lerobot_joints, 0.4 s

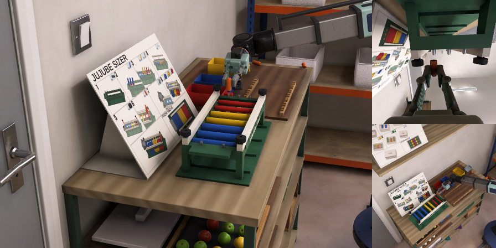R joints 58 78 115 115 81 -72 81, 625 -506 985, 94 28 -21, -28 96 0, 15. Torso joints 690. Base. Camera 1990 220 1526, -77 -50 -41, -54 84 -1
{"j1.pos": 57.6, "j2.pos": 77.7, "j3.pos": 114.9, "j4.pos": 114.9, "j5.pos": 81.1, "j6.pos": -72.0, "j7.pos": 80.6, "grip.pos": 16, "t1.pos": 689.7, "forward.pos": 0.0, "left.pos": 0.0, "turn_left.pos": 0.0}

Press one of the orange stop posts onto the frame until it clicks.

{"j1.pos": 57.6, "j2.pos": 77.3, "j3.pos": 114.9, "j4.pos": 114.9, "j5.pos": 81.1, "j6.pos": -71.9, "j7.pos": 80.2, "grip.pos": 0, "t1.pos": 689.7, "forward.pos": 0.2, "left.pos": 0.1, "turn_left.pos": 0.0}
